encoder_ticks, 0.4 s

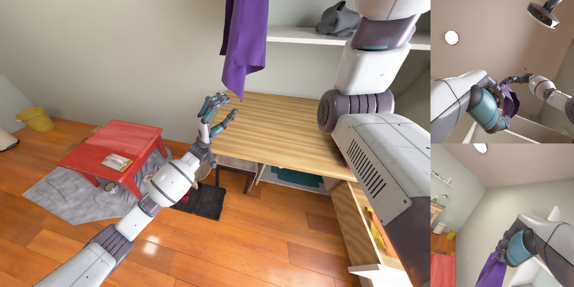R joints 109 16 -9 108 60 -96 13, 692 -65 1487, 45 46 -76, 54 54 65, 0, tips 20 46 154, 31 61 154, 6 61 153. L joints 55 18 -40 95 20 61 32, 668 -49 1080, 30 -77 56, 20 -52 -83, 45, tips 22 -27 153, 30 -92 154, 6 -93 154. Torso joints 402. Base. Head 0 46. Camera 228 0 1354, 69 0 -72, 0 -100 0
3285,2231,1942,3275,2736,960,2191,0,20,46,154,31,61,154,6,61,153,2672,2255,1595,3125,2275,2744,2414,45,22,-27,153,30,-92,154,6,-93,154,402,0,0,2048,2048,2572

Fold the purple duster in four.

3285,2231,1943,3275,2736,960,2191,0,25,78,140,28,41,146,7,55,150,2709,2236,1570,3078,2273,2768,2457,50,22,-23,154,30,-93,154,6,-94,154,402,0,0,2048,2049,2572
